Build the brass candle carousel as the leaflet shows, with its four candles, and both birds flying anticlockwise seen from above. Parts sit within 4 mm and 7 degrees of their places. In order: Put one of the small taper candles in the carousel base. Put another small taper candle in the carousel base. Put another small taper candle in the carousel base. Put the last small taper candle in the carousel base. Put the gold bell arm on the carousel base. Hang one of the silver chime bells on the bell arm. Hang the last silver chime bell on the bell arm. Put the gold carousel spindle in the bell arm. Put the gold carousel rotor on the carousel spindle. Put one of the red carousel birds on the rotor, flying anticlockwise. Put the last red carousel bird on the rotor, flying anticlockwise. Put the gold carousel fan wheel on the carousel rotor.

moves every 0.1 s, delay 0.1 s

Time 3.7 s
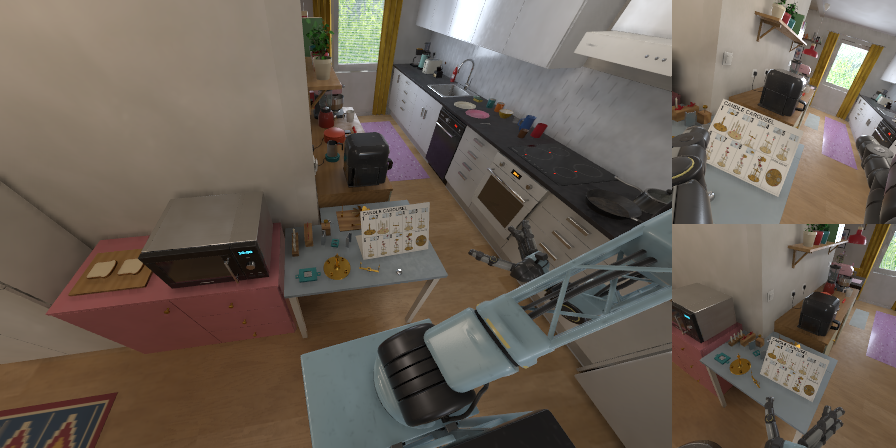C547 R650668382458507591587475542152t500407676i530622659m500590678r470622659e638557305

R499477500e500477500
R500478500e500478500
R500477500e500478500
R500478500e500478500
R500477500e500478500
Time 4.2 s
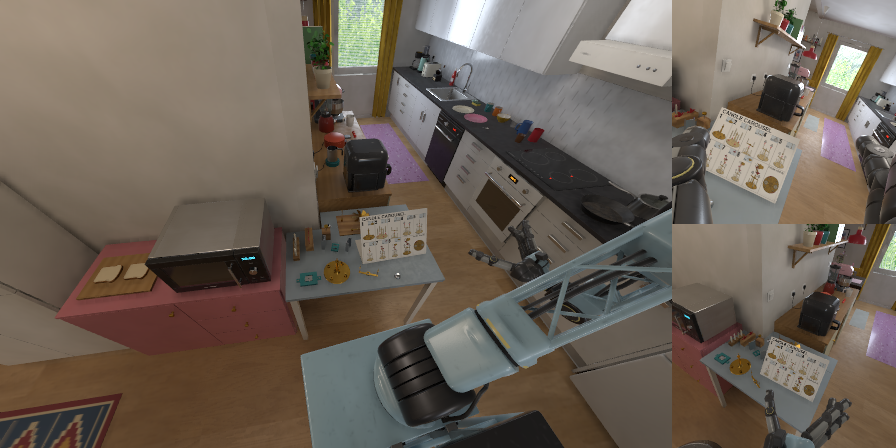C547 R650668382458507591587475542152t500407676i530622659m500590678r470622659e638557304

R500479500e501479500
R500478500e500478500
R499478500e500478500
R499477500e500478500
R500478500e501478500
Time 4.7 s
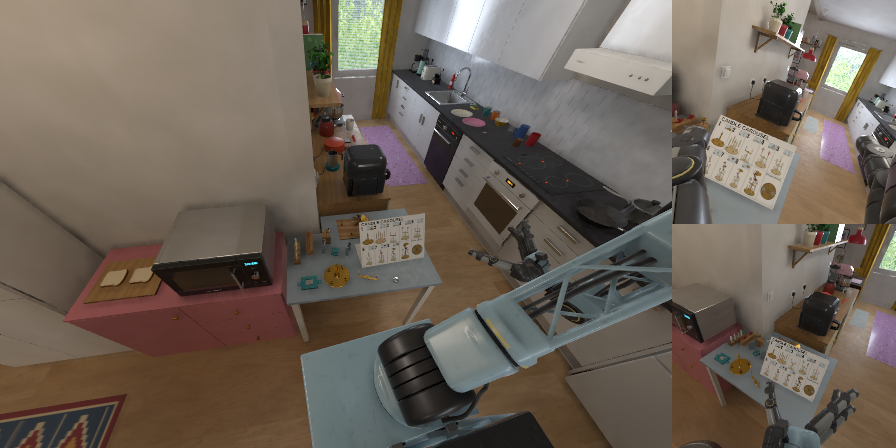C547 R650668382458507591587475542152t500407676i530622659m500590678r470622659e638557304

R500477500e500477500
R500476500e499477500
R499478500e500478500
R499478500e500478500
R500479500e501479500
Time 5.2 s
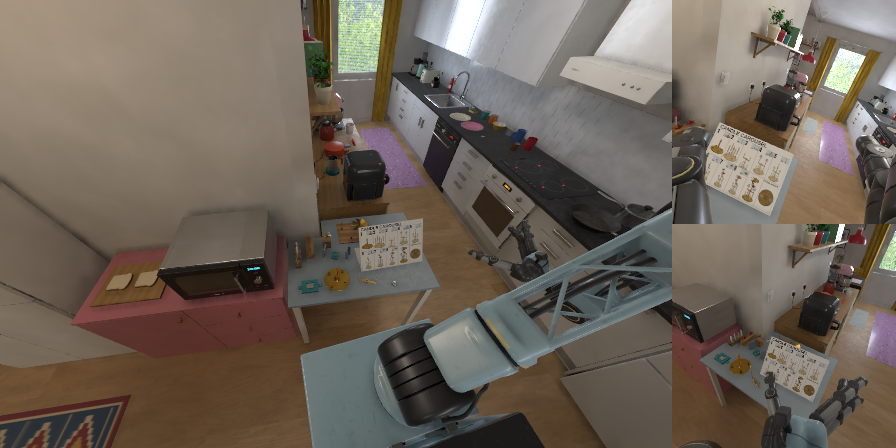C547 R650668382458507591587475542152t500407676i530622659m500590678r470622659e639556304

R501478500e500478500
R500479499e501479500
R499481500e502480501
R499485500e503484501
R500489500e502488501
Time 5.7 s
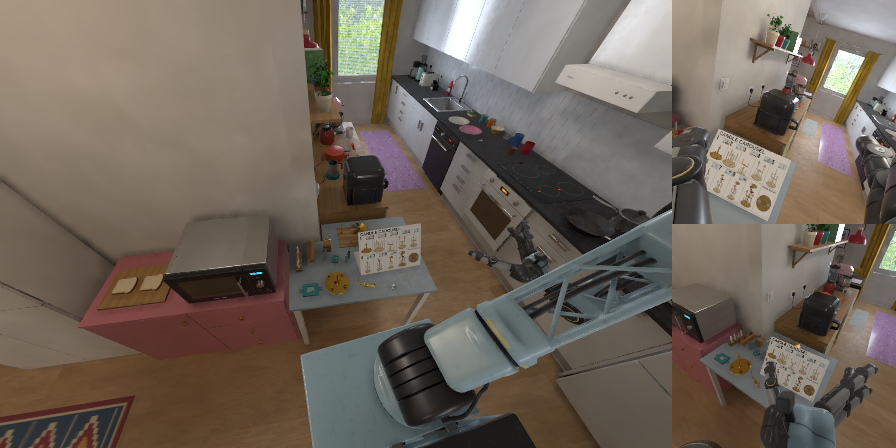C547 R650669382458507591587475542152t500407676i530622659m500590678r470622659e639557305

R500493500e501493500
R500496500
hold
hold
hold
B502500499
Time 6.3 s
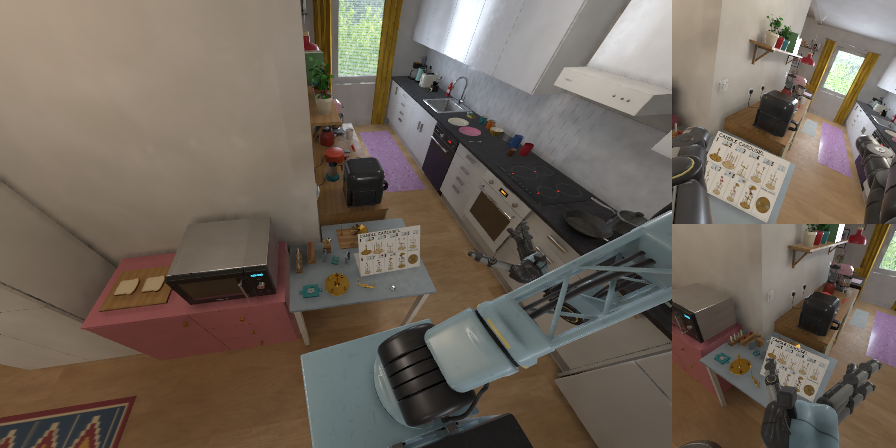C547 R650669382458507591587475542152t500407676i530622659m500590678r470622659e639557305

B510500492
B523500480
R500500501 B538499467
B550498457
B559497450
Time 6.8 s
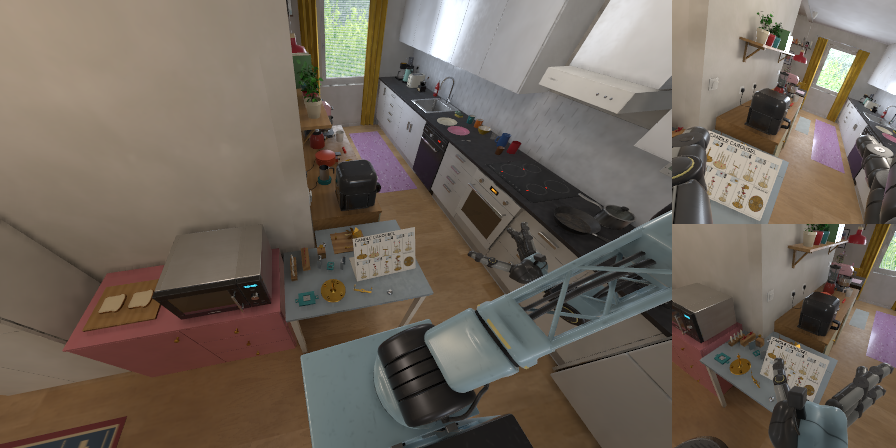C547 R650669382458507591587475542152t500407676i530622659m500590678r470622659e639557304

B563497447
B563497448
B559497451
B552498457
B541499467
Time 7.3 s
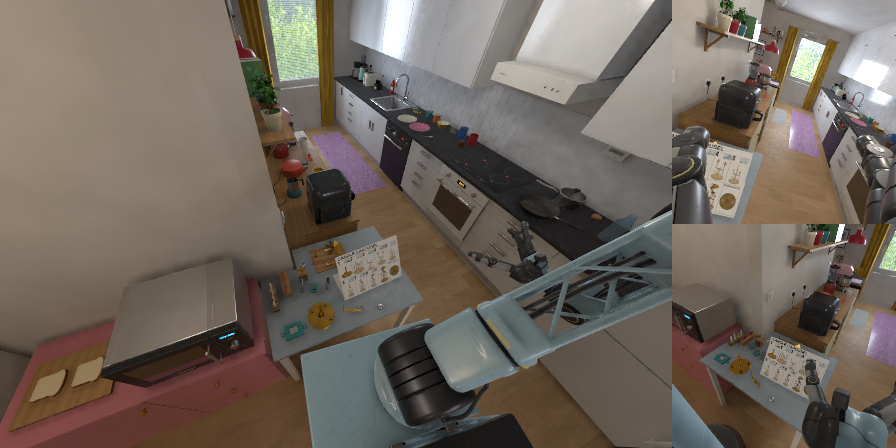C547 R650669382458507591587475542152t500407676i530622659m500590678r470622659e640557303

B527499479
B512500489
R499499498
hold
hold
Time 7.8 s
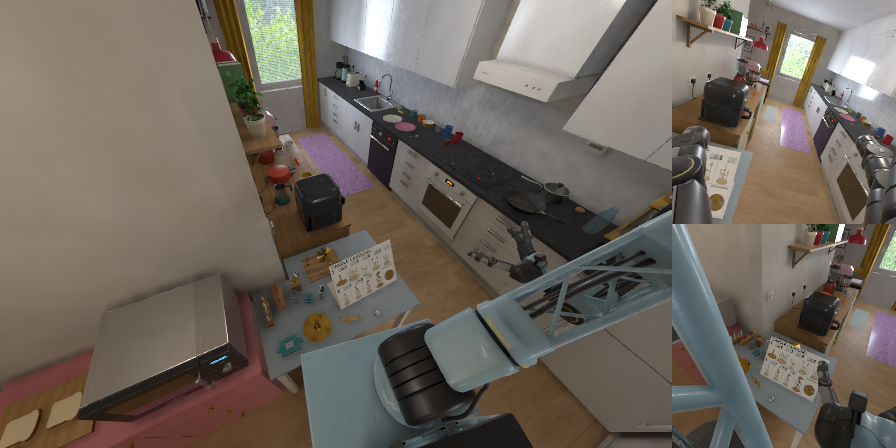C547 R650669382458507591587475542152t500407676i530622659m500590678r470622659e639557305

hold
hold
hold
hold
hold
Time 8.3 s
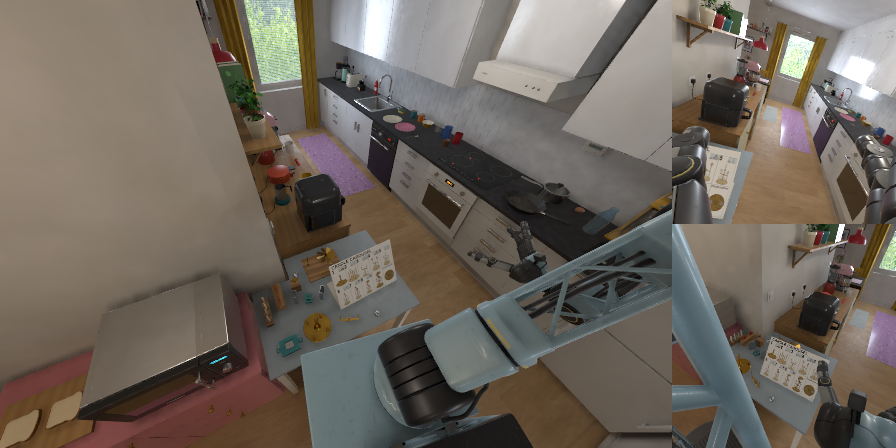C547 R650669382458507591587475542152t500407676i530622659m500590678r470622659e639557305

R499500501i500503497r500503497
R497501506t500504500m500496500
R494503512t500507500m500493500
R490506522t500510500m500490500
R486508530499500501500t500510499m500490499
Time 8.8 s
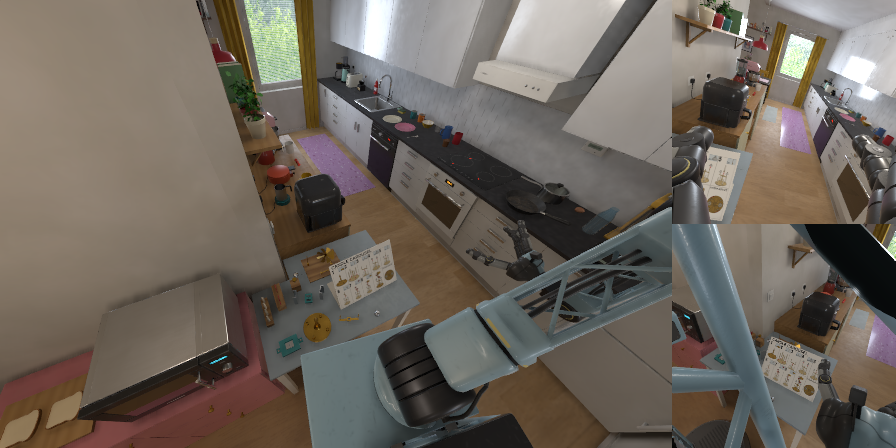C547 R648670385458507591587475542149t500413676i530621660m500584679r470621660e639557306

R481510538498499501500t500510499m500490499
R476512544498499501500t500508500m500490500
R471514547498499501500t500507500m500490500e496510526
R468515547498500501500t500506500m500489500
R466515546498500501500t500507500m500488500
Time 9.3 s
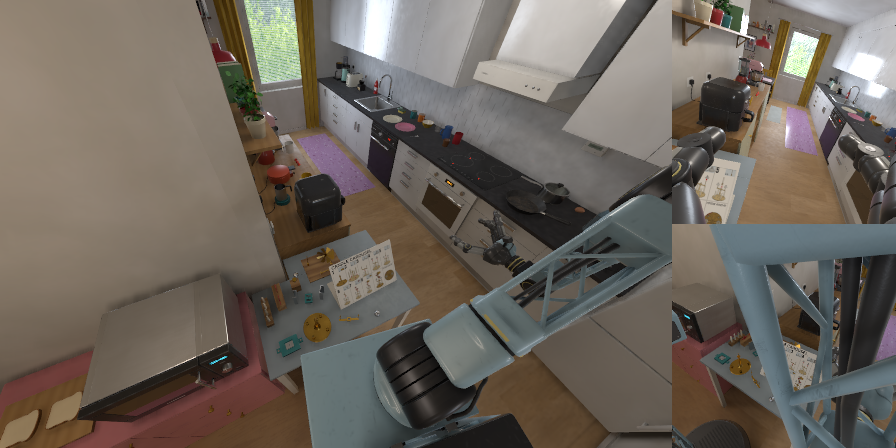C547 R637676406456508589587478545120t500426676i530621660m500568678r470621660e638561317

R464515545498500501500t500507500m500488500
R462516543497499502500t500508499m500489500
R461516542497499501500t500508500m500489500
R460517539497500501500t500509500m500489500
R458517537497500501500t500509500m500488500
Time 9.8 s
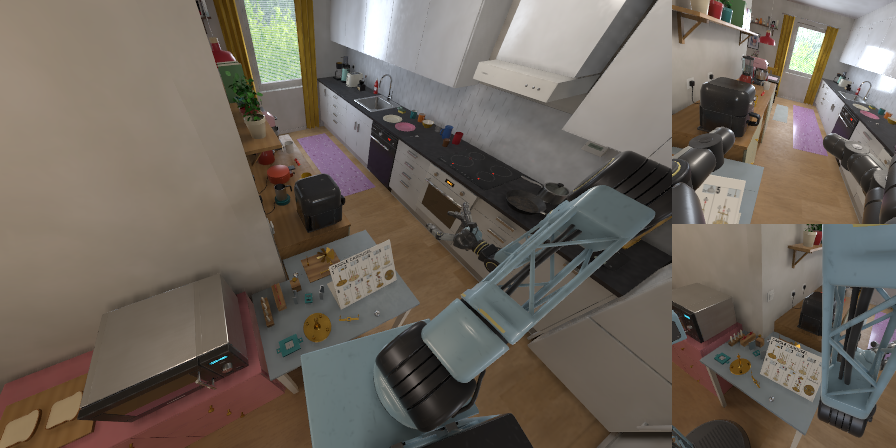C547 R619685428454511588586482547093t500435676i530621660m500551678r470621660e633567333

R456517535496500501500t500510500m500488500
R454517534496499500500t500510500m500488500e486511526
R452518532496499500500t500509500m500488500
R452518530496499500500t500509500m500488500
R451518527496499501500t500510500m500495500
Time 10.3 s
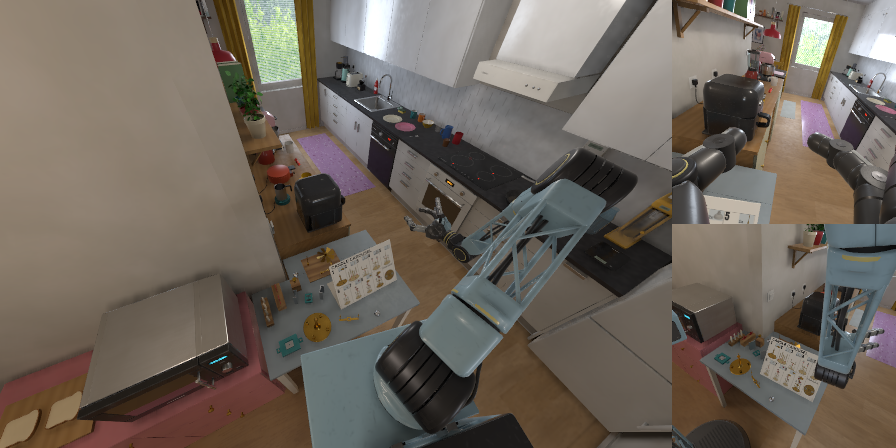C547 R596693446452515587586486550063t500448676i530621660m500534678r470621660e627573347

R450519525496499501500t500511500m500495500
R449519522496499500500t500512500m500498500
R448519520496499500500t500512500
R447519518496499500500t500508500
R447520516495499500500t500505498i500502498m500490497r500502498
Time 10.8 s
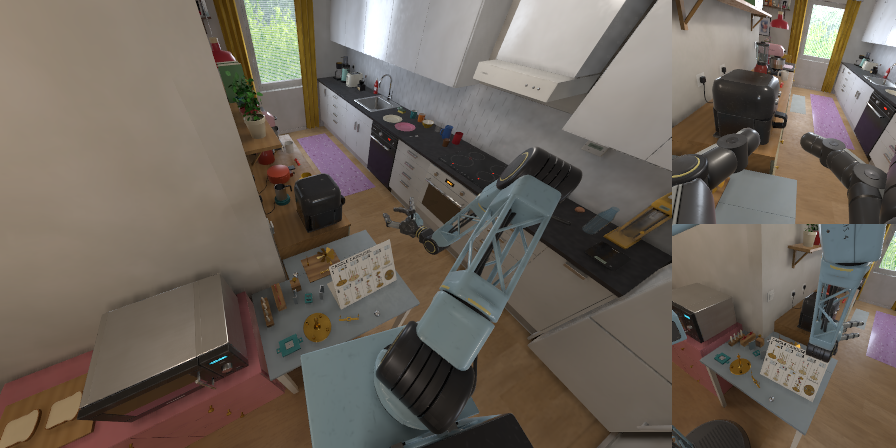C547 R570703458450520584585491552042t500463676i530621660m500528678r470621660e617580361

R447520514495499499500t500502500i500504497m500499500r500504497
R446520511496499499500t500504500m500501501
R445521508496499499500t500505499i500503497m500496499r500503497
R445521507495499499500t500512497i500497502m500484495r500497502
R445521505495499499500t500502500i500501499m500502500r500501499
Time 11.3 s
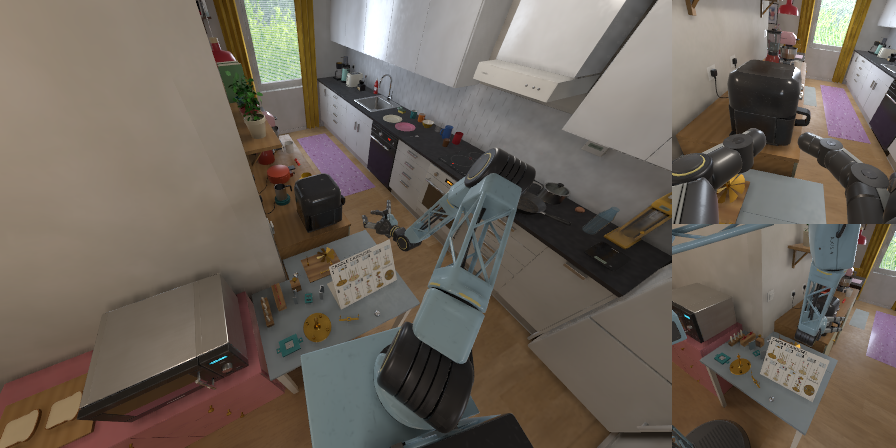C547 R543714464448526582584494555030t500469675i530624658m500523677r470624658e605587373

R445521501495499499500m500508502
R445521498495499499500
R445521497495499499500
R445522495495499498500
R446522492495499498500
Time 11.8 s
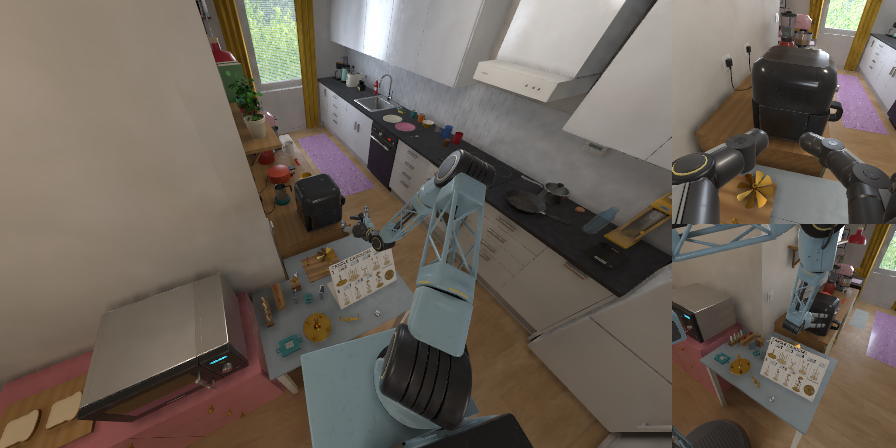C547 R515725464447534578582498557033t500471676i530624657m500527678r470624657e590594384

R446522489495499498500
R447522487495499498500
R447522485495498498500e459511514
R448522483495498498500e457511513
R449522481495499497500
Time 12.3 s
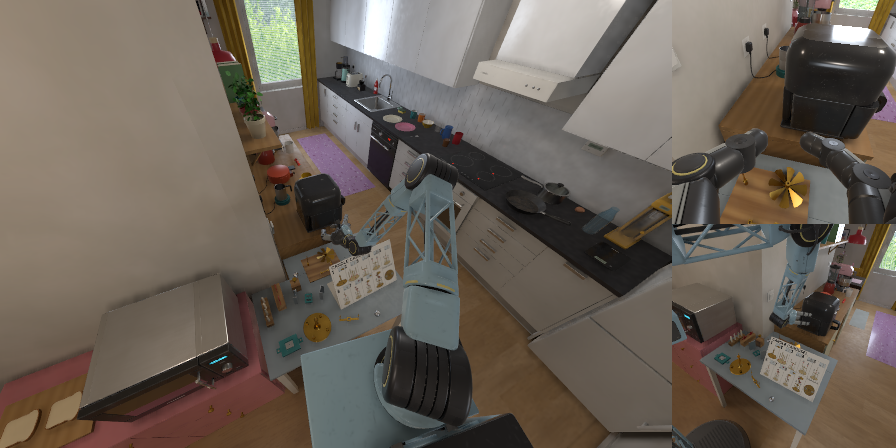C547 R488737458446542573581500559033t500471676i530624657m500527678r470624657e571601392

R450522478495499497500
R451522476496498497500
R452522474496498497500
R453523472495499497500
R454522470495499497500
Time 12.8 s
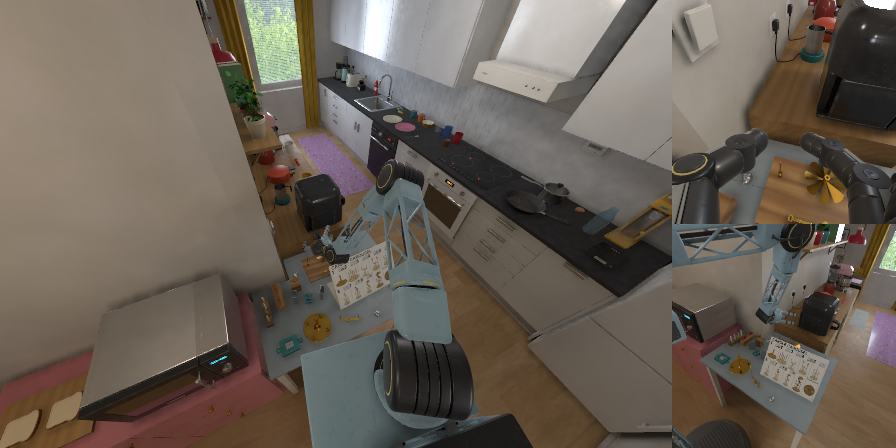C547 R463749446446549568579501561033t500471676i530624657m500527678r470624657e550609396

R456523467495498496500
R458522466496498496500e453511499
R459522464496499496500
R460522462496499496500
R462521460496498496500
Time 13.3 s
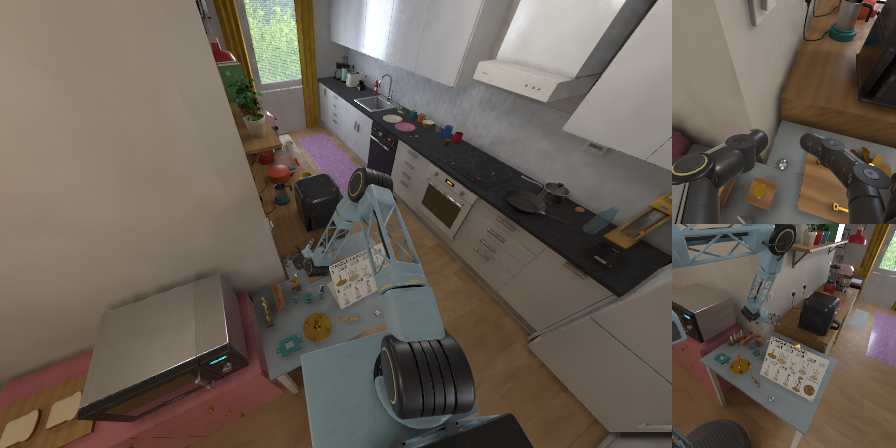C547 R442760429448558563577501563034t500471676i530624657m500527678r470624657e528615397

R464521459496498496500
R466522457496498496500
R467522456496498495500
R470522454496498495500
R472521453496499495500
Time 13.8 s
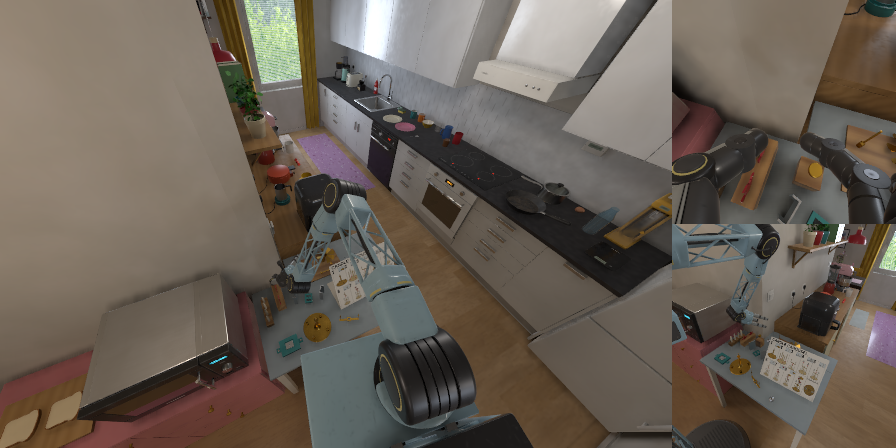C547 R424771407450565557575500566034t500471676i530624657m500527678r470624657e507623393

R475521452497499495500
R476521450497498495500
R479520451497498495500
R483518453497499496500
R487516459498499496500
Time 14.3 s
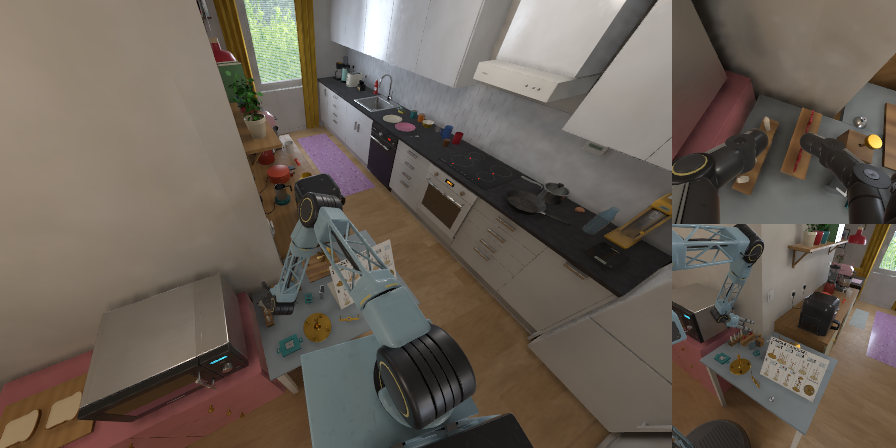C547 R412782383454572552573497568034t500471676i530624657m500527678r470624657e488631386

R491512467498499497500e477509487
R495507481499499498500e485505491
Re493499496
R500500500
hold
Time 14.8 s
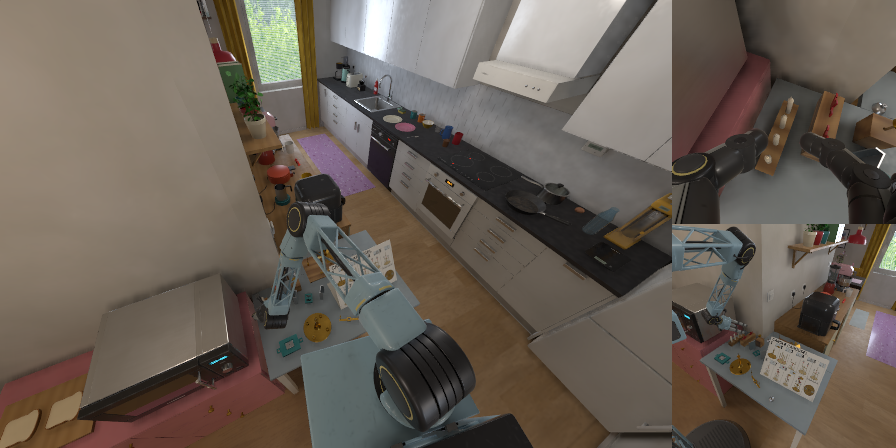C547 R409787372456575550572496569034t500471676i530624657m500527678r470624657e478635380

hold
hold
R499501495
R498503491499500499500
R498503491
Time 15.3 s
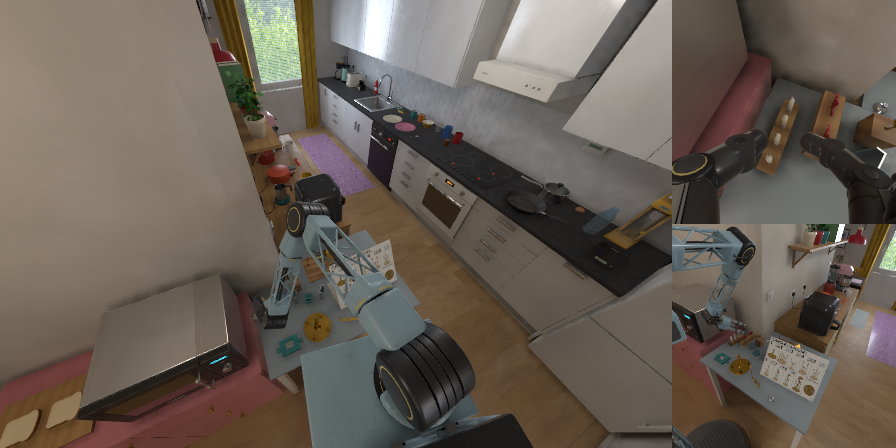C547 R409787370456575550572496569034t500471676i530624657m500527678r470624657e477635380

hold
hold
hold
hold
R500497499
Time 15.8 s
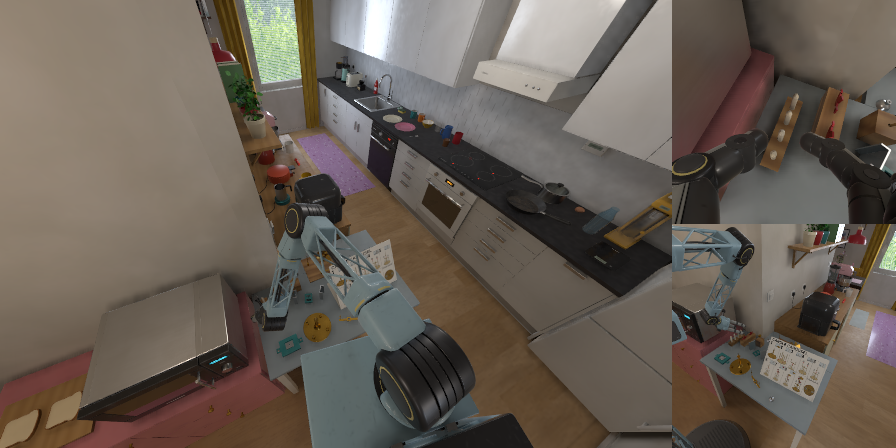C547 R408787369457576549572496569034t500471676i530624657m500527678r470624657e476636379

R500495499
R499503497500502500500
R497516494500505500500
R496528493500508500500
R497533494501510500500
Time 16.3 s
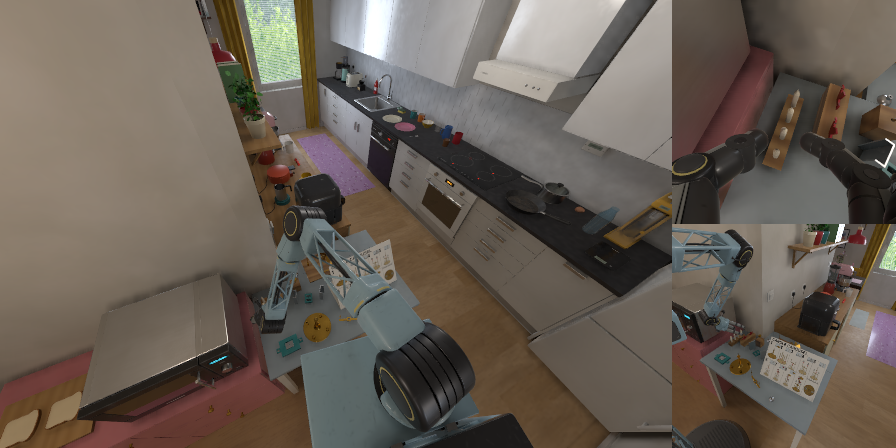C547 R407791367459576551575496566034t500471676i530624657m500527678r470624657e474638378

R499531496501509500500
R500525498500507500500
R500517499500505500500
R500512500500503500500
R500506500
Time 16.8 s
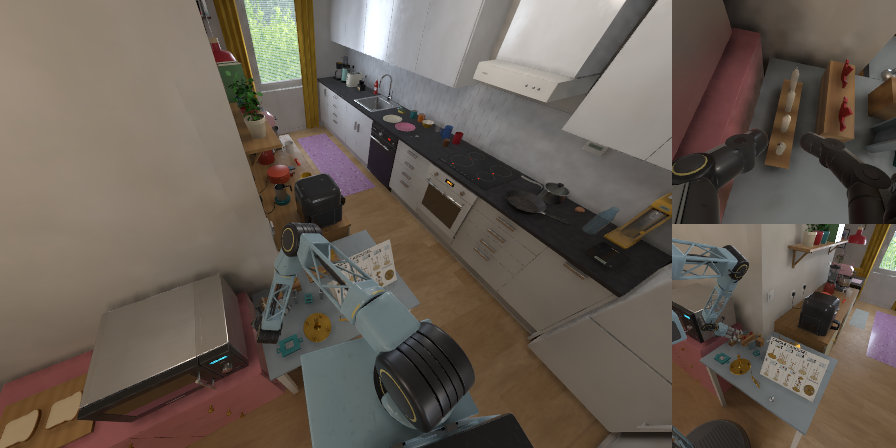C547 R407804366466575556583496555034t500471676i530624657m500527678r470624657e471653373

R500502500
hold
hold
R500504500t500503500m500497500
R500510500t500504500m500495500
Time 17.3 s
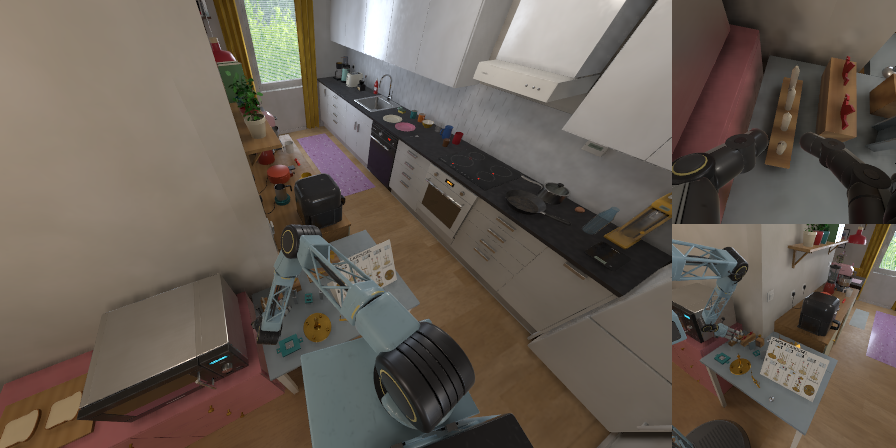C547 R407805366467575556583496555033t500471676i530624657m500527678r470624657e471654373

R500516500t500504500
R500519500t500502500
R501518500t500505499i500496504m500492498r500496504
R501514500t500499500i500501500m500499500r500501500
R501510499t500504499i500498501m500494498r500498501
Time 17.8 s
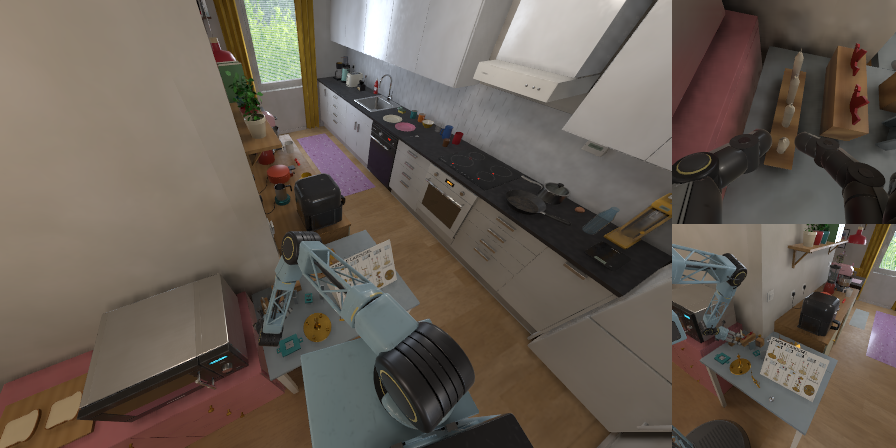C547 R407813366467575556583496555021t500476675i530623658m500520677r470623658e470661371

R500506500t500500501i500501498m500503501r500501498
R500503500i500502498r500502498
Ri500503497r500503497
Ri500503497r500503497
Ri500505496r500505496
Ri500503497r500503497
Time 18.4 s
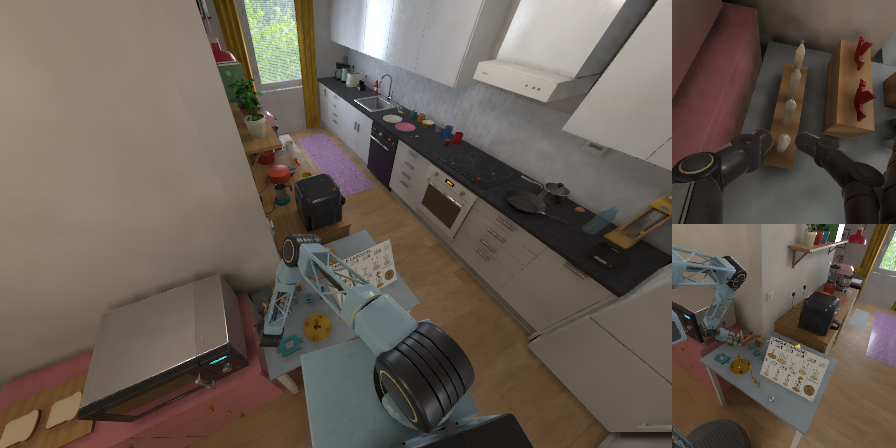C547 R407815366466575556583496555023t500476676i530619662m500522678r470619662e470664370

Rt500504500i500505495m500497500r500505495
Rt500506500i500504496m500495500r500504496
hold
Rt500506500m500495500
Rt500506500m500495500
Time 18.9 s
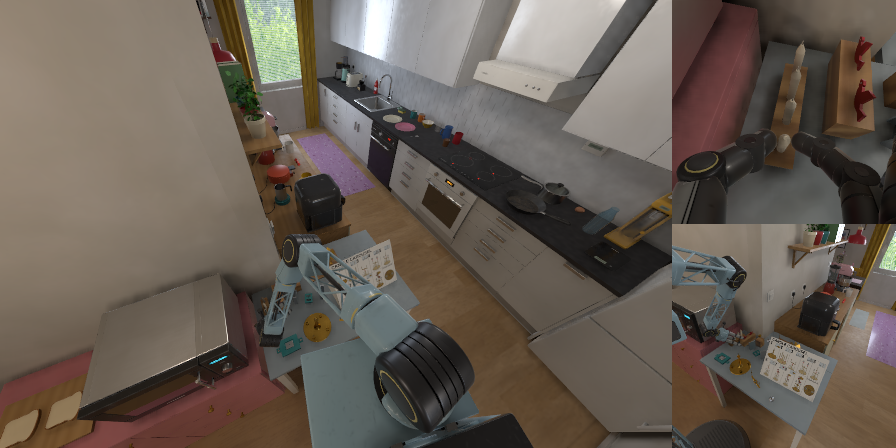C547 R407815366466575556583496555014t500481676i530620661m500518678r470620661e470664370

Rt500506500m500495500
Rt500501499m500499499
Rt500504498i500503497m500492497r500503497
Rt500508496i500499500m500486494r500499500
Rt500511495i500495504m500482492r500495504
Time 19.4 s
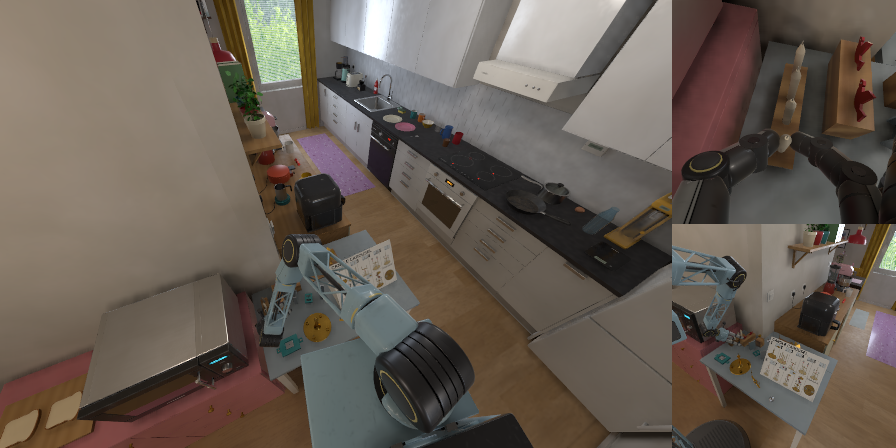C547 R407815366466576556583496555008t500484676i530619662m500515678r470619662e470663370

R500496500i500494504m500484493r500494504
R500491500t500512495i500495503m500483493r500495503
R500482500i500497502r500497502
R501474500
R504465501500499500500i500502498r500502498
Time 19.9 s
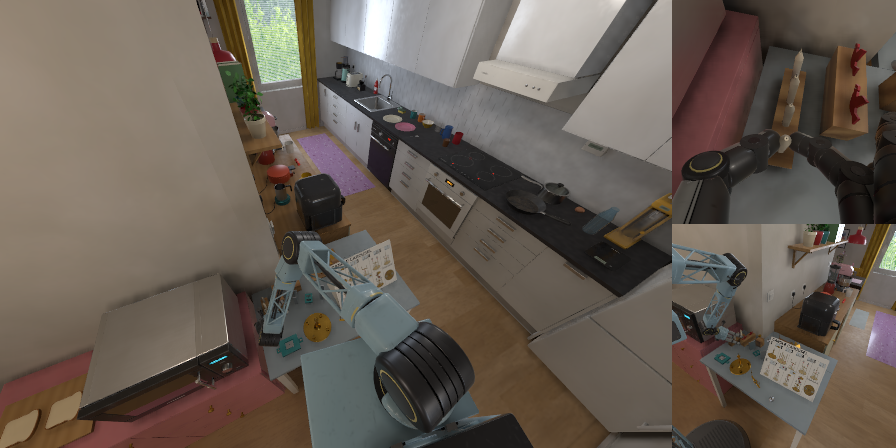C547 R407810366466575556583496555006t500485675i530605672m500514677r470605672e471661371

R511459502500498500500
R522459504500497500500
R535466505500497500500
R546478506500496500500
R552489504500496500500
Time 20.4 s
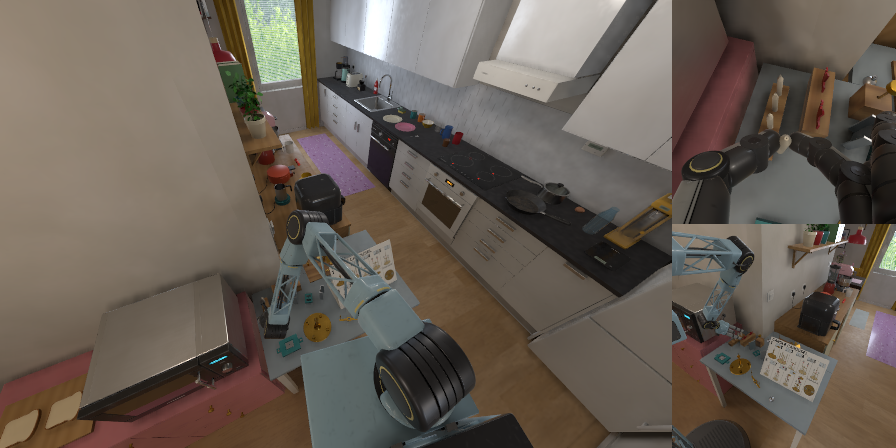C547 R417792368464576555581496559006t500485675i530602674m500514677r470602674e476643379

R554496500500495500500
R555500495500495500500
R553501489500495500500
R551501482500495500500
R548501475500495500500
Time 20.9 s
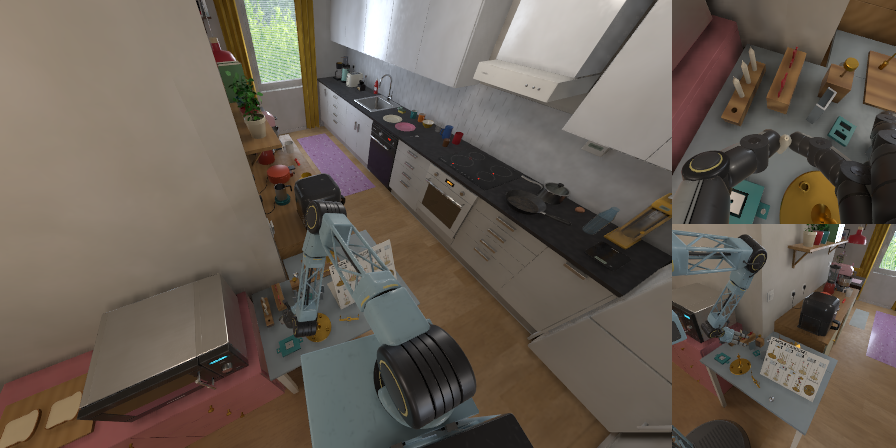C547 R444790365459576551575496566006t500485675i530602674m500514677r470602674e491640387

R545501470500495500500
R541505466500496500500e508522500
R537511464501496500500
R531520466501496500500
R524529472500497500500
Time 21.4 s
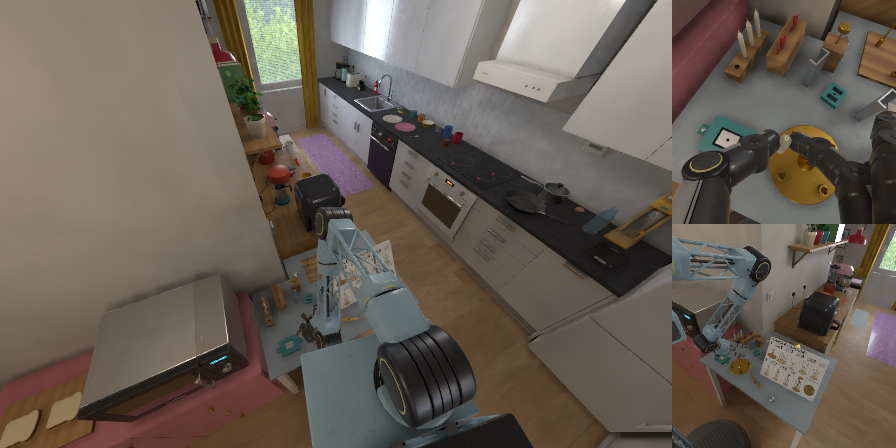C547 R465793349455575548570496572006t500485675i530602674m500514677r470602674e498649389

R516533481500497500500
R509531490
R504524496
R501516498500499500500
R501509499
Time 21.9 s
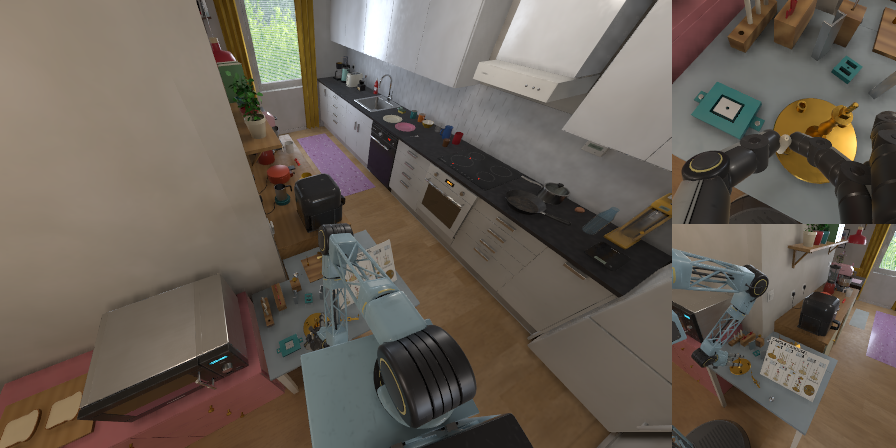C547 R471807342453575547567496574006t500485675i530602674m500514677r470602674e500666385

R501504500
hold
hold
hold
R503496501
R505493502500500499500e498493501
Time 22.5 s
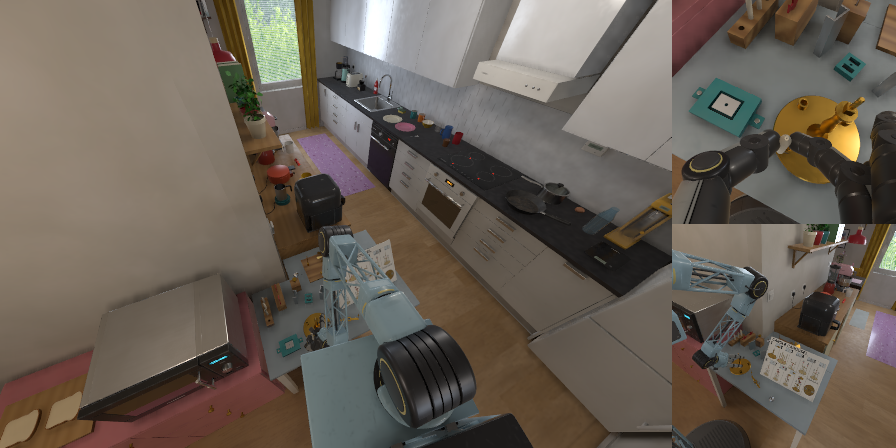C547 R471809342453575546566496575006t500485675i530602674m500514677r470602674e500668384

R507497503
R506504502501500499500
R504506501
hold
hold
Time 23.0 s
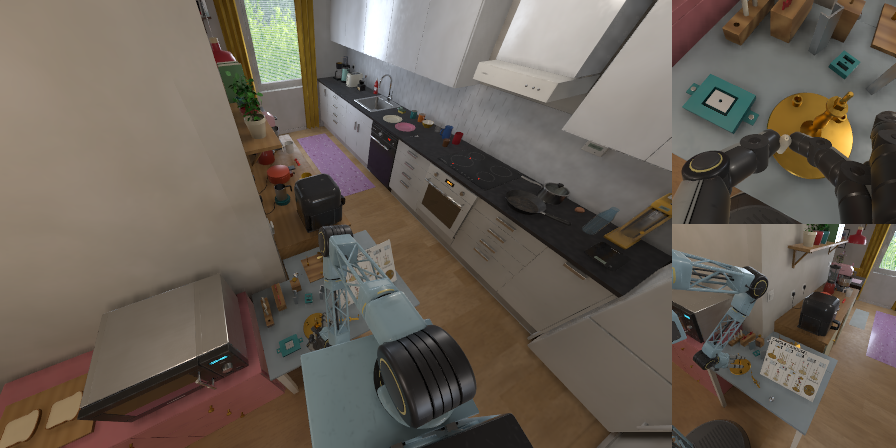C547 R474809343454575547566494575006t500485675i530602674m500514677r470602674e500668384

hold
R499500501
R498501502
R497502504
R497502504
R497501504501500500500
R497501503
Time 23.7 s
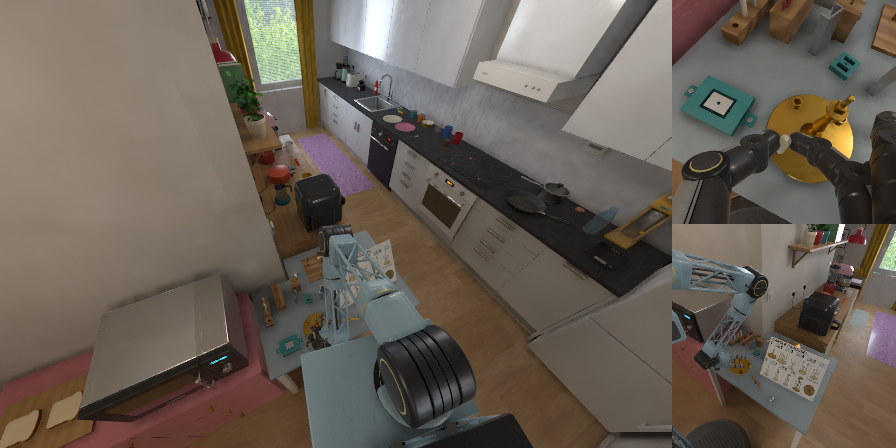C547 R473810344454575547566494575006t500485675i530602674m500514677r470602674e500668385

R497502502
R498504501
R500506500
R500506500
R500506500
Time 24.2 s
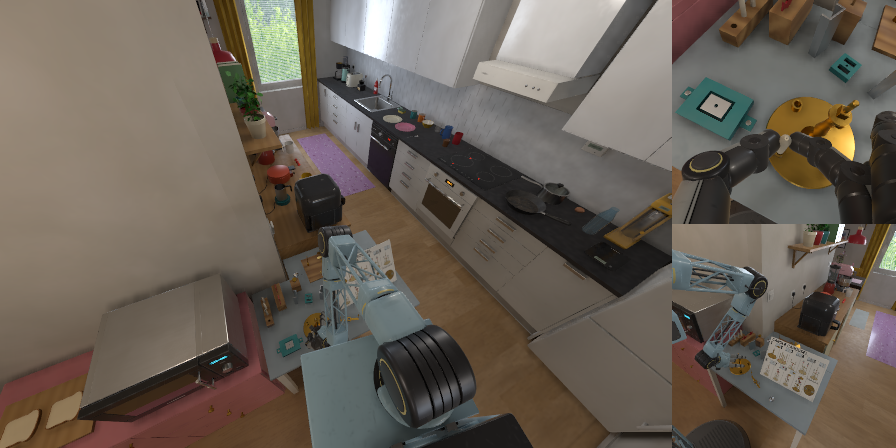C547 R472811345454575548566494574006t500485675i530602674m500514677r470602674e500669384

R500506500
R500506500
R500505500
R500505500
R501506500
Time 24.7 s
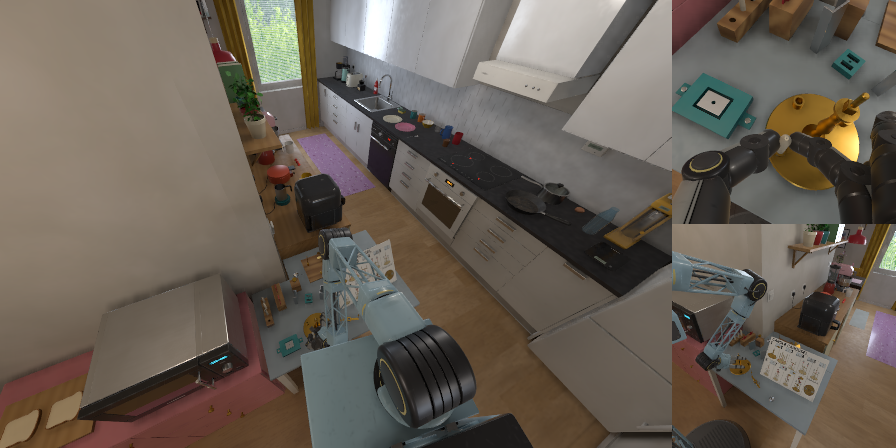C547 R471814345454575548566494575006t500485675i530602674m500514677r470602674e500671383

R501505500
R500500500
hold
hold
hold
